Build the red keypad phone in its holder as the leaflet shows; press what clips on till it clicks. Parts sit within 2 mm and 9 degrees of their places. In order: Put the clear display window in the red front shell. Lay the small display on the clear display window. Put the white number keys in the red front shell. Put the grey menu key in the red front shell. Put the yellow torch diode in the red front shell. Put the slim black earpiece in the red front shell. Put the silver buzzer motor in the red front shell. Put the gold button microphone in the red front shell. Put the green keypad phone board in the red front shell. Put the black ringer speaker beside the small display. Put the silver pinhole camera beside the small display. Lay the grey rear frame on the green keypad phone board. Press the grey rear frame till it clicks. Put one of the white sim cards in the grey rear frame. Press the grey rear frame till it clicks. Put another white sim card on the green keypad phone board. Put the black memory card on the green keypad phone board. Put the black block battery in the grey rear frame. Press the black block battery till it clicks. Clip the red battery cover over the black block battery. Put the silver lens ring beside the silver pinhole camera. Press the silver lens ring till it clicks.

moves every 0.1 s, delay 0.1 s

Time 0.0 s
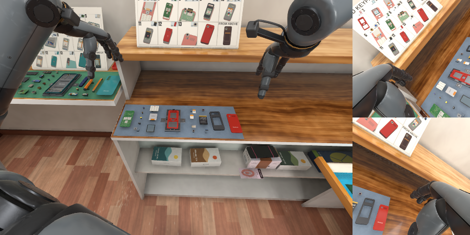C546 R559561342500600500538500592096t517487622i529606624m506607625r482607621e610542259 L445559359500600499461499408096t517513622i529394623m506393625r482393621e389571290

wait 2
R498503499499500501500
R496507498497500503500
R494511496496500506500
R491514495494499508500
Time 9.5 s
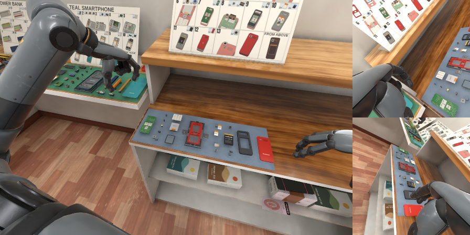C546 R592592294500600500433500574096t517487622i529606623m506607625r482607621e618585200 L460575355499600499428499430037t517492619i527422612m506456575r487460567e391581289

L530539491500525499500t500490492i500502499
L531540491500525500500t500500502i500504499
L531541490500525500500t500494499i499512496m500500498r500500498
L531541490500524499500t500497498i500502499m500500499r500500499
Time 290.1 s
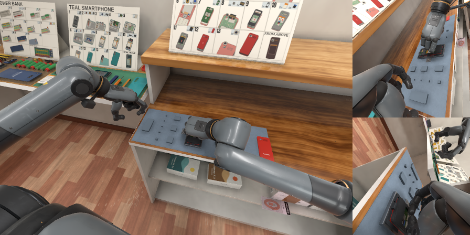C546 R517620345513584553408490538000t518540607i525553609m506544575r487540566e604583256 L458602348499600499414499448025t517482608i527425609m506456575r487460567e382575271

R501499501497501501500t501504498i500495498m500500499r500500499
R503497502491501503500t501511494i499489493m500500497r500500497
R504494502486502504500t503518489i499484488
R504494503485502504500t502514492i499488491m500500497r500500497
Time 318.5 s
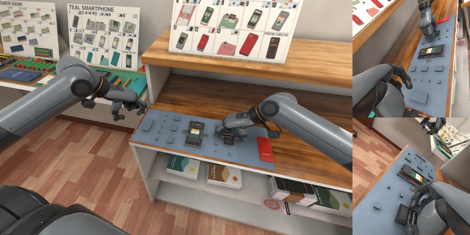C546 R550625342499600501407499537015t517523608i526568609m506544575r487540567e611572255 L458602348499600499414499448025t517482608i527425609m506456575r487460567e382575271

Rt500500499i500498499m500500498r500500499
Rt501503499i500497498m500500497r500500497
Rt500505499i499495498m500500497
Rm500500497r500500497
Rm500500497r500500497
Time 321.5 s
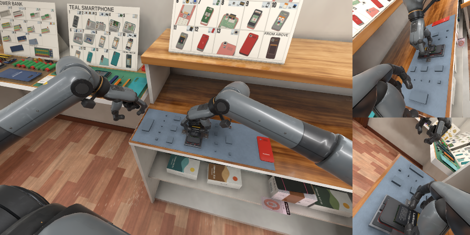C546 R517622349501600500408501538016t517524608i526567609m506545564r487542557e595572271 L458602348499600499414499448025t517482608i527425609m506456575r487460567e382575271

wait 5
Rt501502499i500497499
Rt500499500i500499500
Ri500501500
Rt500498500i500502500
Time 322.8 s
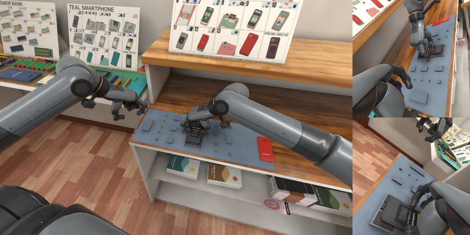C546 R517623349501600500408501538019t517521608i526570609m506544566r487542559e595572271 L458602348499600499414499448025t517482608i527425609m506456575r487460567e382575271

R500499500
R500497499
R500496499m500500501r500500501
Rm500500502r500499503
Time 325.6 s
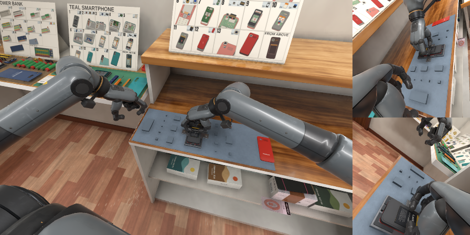C546 R517621348500600500407500537010t517528607i526565608m506544574r487540567e596571271 L458602348499600499414499448025t517482608i527425609m506456575r487460567e382575271

hold
hold
hold
R513498496t500497500i500503500
R526496493t500491501i501509501
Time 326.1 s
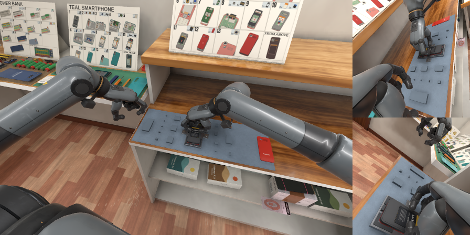C546 R518621348500600500407500537010t517528607i526565609m506544575r487540567e597571270 L458602348499600499414499448025t517482608i527425609m506456575r487460567e382575271

R539495491t500488501i501512500
R545496489t500490501
R548497488t500495500
R549498487e523494474
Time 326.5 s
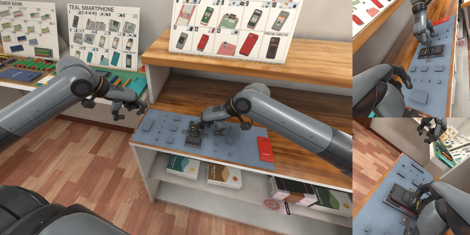C546 R535619344500600501407499537028t517516608i527577609m506544575r487540567e607570260 L458602348499600499414499448025t517482608i527425609m506456575r487460567e382575271

R549499488e521493474
R548500488e518495475
R548501488e515496477
R549502488e513496478
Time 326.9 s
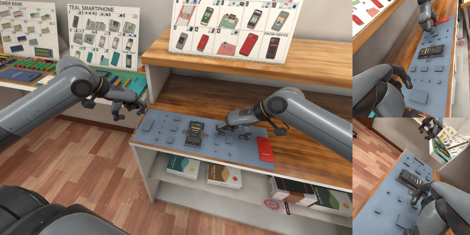C546 R556619339500600501407499537029t517515608i527578609m506544575r487540567e616568249 L458602348499600499414499448025t517482608i527425609m506456575r487460567e382575271

R549503488e512496477
R548505488e510497479
R540505490
R531505493
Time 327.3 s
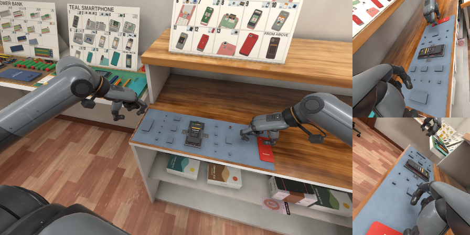C546 R577620334500600501407499537029t517515608i527578609m506544575r487540567e620567240 L458602348499600499414499448025t517482608i527425609m506456575r487460567e382575271

R517508496
R506510499
R500507500
hold
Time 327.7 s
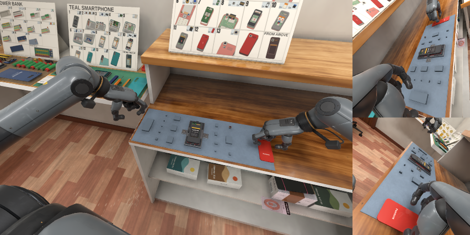C546 R583624332499600501407499537029t517515608i527578609m506544575r487540567e620568239 L458602348499600499414499448025t517482608i527425609m506456575r487460567e382575271

hold
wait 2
R500505500
R500509499
R500508499
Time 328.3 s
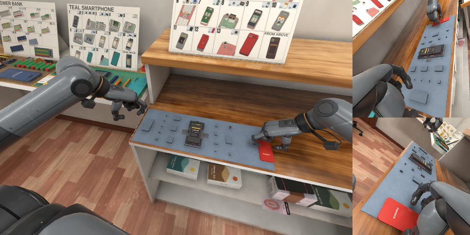C546 R583625332500600500407500537029t517515608i527578609m506544575r487540567e620569239 L458602348499600499414499448025t517482608i527425609m506456575r487460567e382575271

R500505500
hold
hold
Rt500503499i500498500
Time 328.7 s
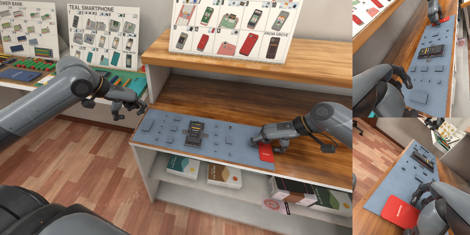C546 R583627332500600500407500537029t517515608i527578609m506544575r487540567e620569239 L458602348499600499414499448025t517482608i527425609m506456575r487460567e382575271

R500500500t500505499i499495500
hold
Rt500504500i499495500
Rt500501500i500498500r500500499
Rt501504499i500496499m500500498r500500498
Rt501506498i500495498m500500497r500500497
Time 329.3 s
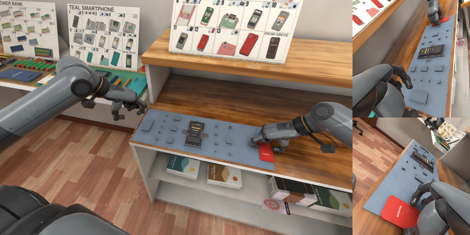C546 R583627332500600501407499537025t517518608i527575609m506544574r487540566e620569239 L458602348499600499414499448025t517482608i527425609m506456575r487460567e382575271

Rr500500497
Rt501507499i500493498m500500497r500500497
Rm500500497r500500497
Rm500500497r500500497
R500499500
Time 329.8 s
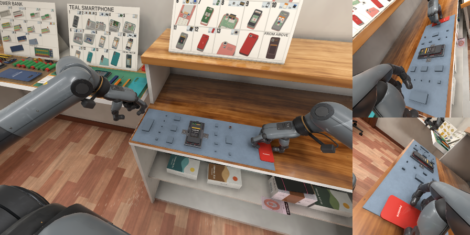C546 R583627332500600501407499537025t517518608i527575609m506544570r487540562e620569239 L458602348499600499414499448025t517482608i527425609m506456575r487460567e382575271

R500495500m500500497r500500497
R500489500
R500486500
R498486500m500500497r500501498
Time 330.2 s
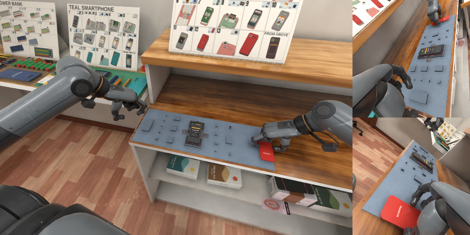C546 R583624332500600501407499537025t517518608i527575609m506544567r487540559e620568238 L458602348499600499414499448025t517482608i527425609m506456575r487460567e382575271

R488488503
R475491507e497496510
R463493511m500501499r500502499
R455494512
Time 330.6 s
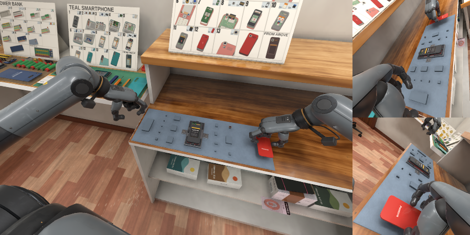C546 R576620334500600500407500537025t517518608i527575609m506544564r487541557e619567243 L458602348499600499414499448025t517482608i527425609m506456575r487460567e381575271

R451496513
R451497513
R452497513e485501525
R452498513e484499525
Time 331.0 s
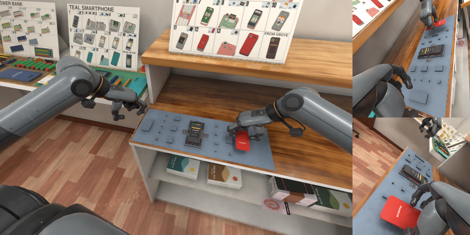C546 R555618339500600500407500537025t517518608i527575609m506545564r486543556e613568253 L458602348499600499414499448025t517482608i527425609m506456575r487460567e382575271

R452500513
R451501512
R452501513
R453502512
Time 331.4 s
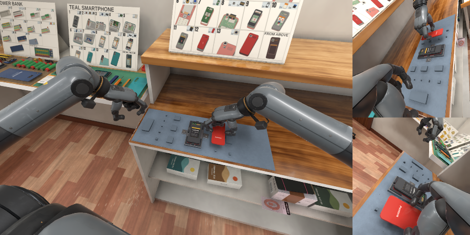C546 R534618345500600500407500537025t517518608i527575609m506545564r486543556e604569265 L458602348499600499414499448025t517482608i527425609m506456575r487460567e382575271

R460503510
R469504508
R484505505
R495505501
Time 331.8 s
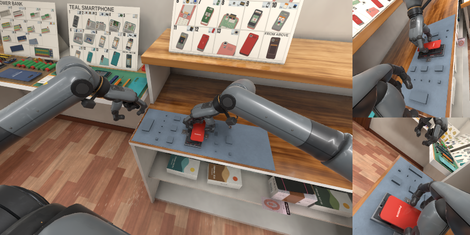C546 R518620349500600500407500537025t517518608i527575609m506545564r486543556e595571271 L458602348499600499414499448025t517482608i527425609m506456575r487460567e382575271

R500503500
hold
R500500500500501500500
hold
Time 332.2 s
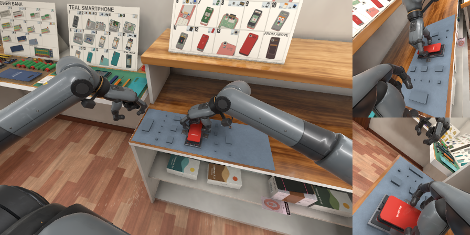C546 R518621349500600500407500537025t517518608i527575609m506545564r486543556e595571271 L458602348499600499414499448025t517482608i527425609m506456575r487460567e382575271

hold
R501502500499500500500
R501504500498500500500
R500504500
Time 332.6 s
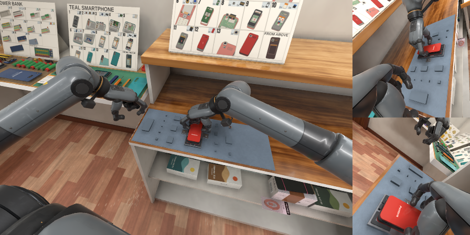C546 R518621349500600499407500538025t517518608i527575609m506545564r486543556e595572272 L458602348499600499414499448025t517482608i527425609m506456575r487460567e382575271

hold
R500501500
hold
hold
hold
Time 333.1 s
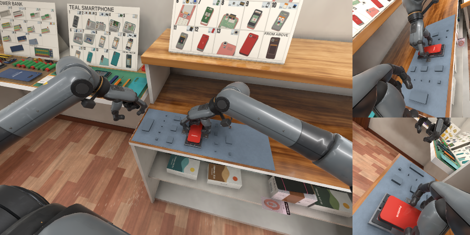C546 R518622349500600498407501538025t517518608i527575609m506545564r486543556e594572272 L458602348499600499414499448025t517482608i527425609m506456575r487460567e382575271

hold
R500502500
R500505500
R500507499
R500508499e500500500
R500509500
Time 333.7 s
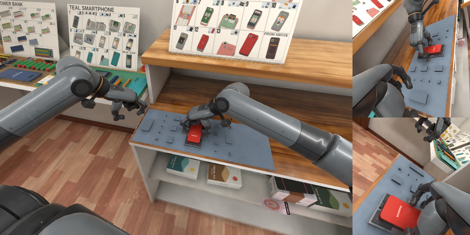C546 R518623350500600499407500538025t516517608i527575608m506545564r486543556e594572272 L458602348499600499414499448025t517482608i527425609m506456575r487460567e382575271

R500509500
hold
hold
R501505500
R501502500t501506499i499496499
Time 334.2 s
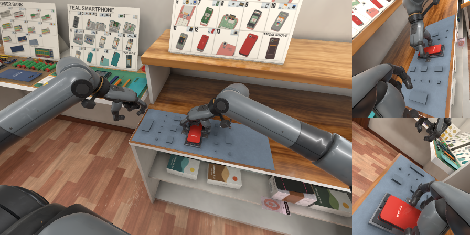C546 R518623350500600499407500538026t517517608i527574608m506545564r486543556e594572272 L458602348499600499414499448025t517482608i527425609m506456575r487460567e382575271

R501502500499501499500t501502500i500498500
Rt500499500i500501500
Rt500498500i500501500
Rt500497500i500502500
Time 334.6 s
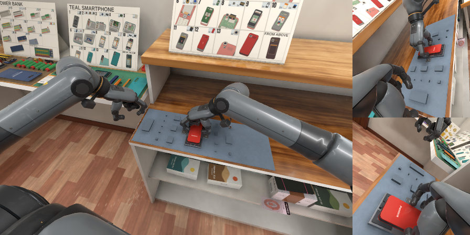C546 R518623350500600498408501539026t517517608i527575608m506545564r486543556e594571272 L458602348499600499414499448025t517482608i527425609m506456575r487460567e382575271

Rt500498500
R500500499
Ri500501500
R500500500
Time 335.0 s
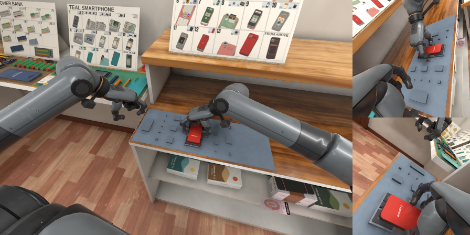C546 R518623349501600498408501539029t517515608i527577608m506545564r486543556e594571272 L458602348499600499414499448025t517482608i527425609m506456575r487460567e382575271

hold
hold
R500494500m500499504r500499503
R501489500500501500500i500500501m500500506r500498506
R507489501500508500500m500500506r500498507
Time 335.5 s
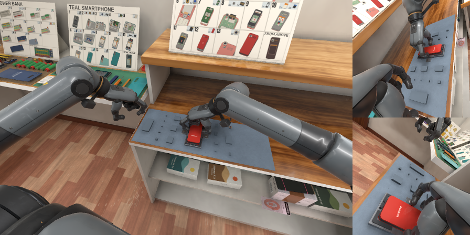C546 R518621349501600498408501539029t517515608i527577608m506544567r487542559e595571272 L458602348499600499414499448025t517482608i527425609m506456575r487460567e382575271

R515492503500516500500t501503500i500498501m500500508r500499508
R523495504500524500500t501508500i499492500
R527496505500529500500t501512500i499488500r500500503
R529498505501531500500t500511500i499489500
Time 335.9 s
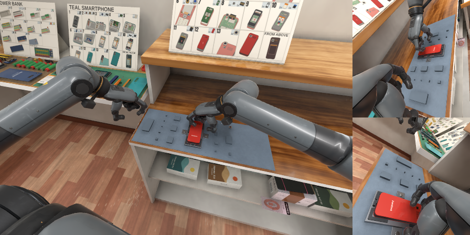C546 R527619351500600498426502567019t517521608i526570609m506544575r487541567e601570267 L458602348499600499414499448025t517482608i527425609m506456575r487460567e382575271

R529498505501531500500i500495500
R528499505501532500500t500498500i500498499
R528501506500532500500t501501498i500492496m500500498r500500498e507503491
R528503506500532500500t500497500i500499500m500499500r500499500
